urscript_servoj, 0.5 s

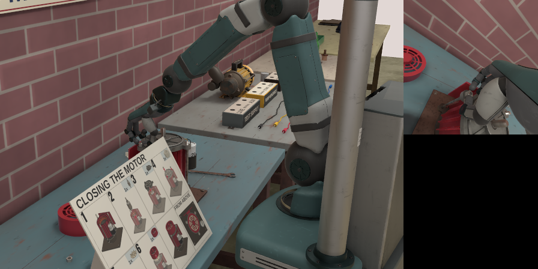R joints 4 10 122 11 0, 558 -20 185, 0 0 -100, 100 -7 0, 6, tips 18 32 106, 19 62 108, 7 44 77. Torso joints 569. Base. Camera -331 1032 720, 52 -79 -34, -83 -56 2
servoj([0.0712, 0.1715, 2.1259, 0.1973, -0.0067])
rq_move(239)
set_thumb([0.018, 0.032, 0.106])
set_index([0.019, 0.062, 0.108])
set_middle([0.007, 0.044, 0.077])
set_torso([0.569])
set_base([0.000, 0.000, 0.0000])

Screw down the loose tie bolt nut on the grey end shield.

servoj([0.0729, 0.1715, 2.1257, 0.1968, -0.0080])
rq_move(254)
set_thumb([0.008, 0.036, 0.106])
set_index([0.027, 0.056, 0.107])
